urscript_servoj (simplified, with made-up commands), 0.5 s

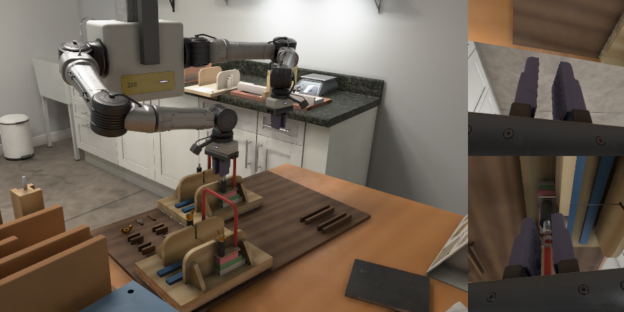R joints 76 10 -94 91 -104 84 157, 474 51 176, 0 0 -100, -96 -27 0, 15. L joints 93 79 -104 127 84 -81 -126, 378 375 251, 0 1 -100, 9 -100 -1, 18. Torso joints 533. Base. Camera 1475 -659 698, -74 56 -36, 60 80 3
right: servoj([1.3278, 0.1686, -1.6364, 1.5893, -1.8100, 1.4703, 2.7423])
right: rq_move(215)
left: servoj([1.6315, 1.3710, -1.8238, 2.2202, 1.4591, -1.4142, -2.1955])
left: rq_move(207)
set_torso([0.533])
set_base([0.000, 0.000, 0.0000])

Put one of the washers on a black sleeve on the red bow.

right: servoj([1.3214, 0.1687, -1.6412, 1.5880, -1.8252, 1.4609, 2.7496])
right: rq_move(224)
